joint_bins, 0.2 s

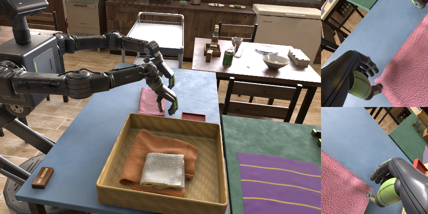R joints 94 4 -96 51 76 -62 40, 658 14 29, -8 -2 -100, 97 21 -8, 24, tips 15 27 124, 21 67 125, 4 67 125, -12 67 122, -28 69 109. L joints 87 43 -82 77 74 -66 23, 622 242 29, -9 3 -100, -97 22 10, 26, tips 15 -26 124, 21 -67 125, 4 -67 125, -12 -68 121, -27 -70 109. Torso joints 243. Base. Camera 741 -1005 667, -9 85 -52, 99 13 5

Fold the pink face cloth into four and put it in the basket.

130 125 131 120 131 125 121 88 128 126 128 128 130 128 128 130 128 128 130 128 128 130 128 131 125 130 123 130 124 124 87 128 130 128 128 126 128 128 126 128 128 125 128 128 126 128 128 128 128 128
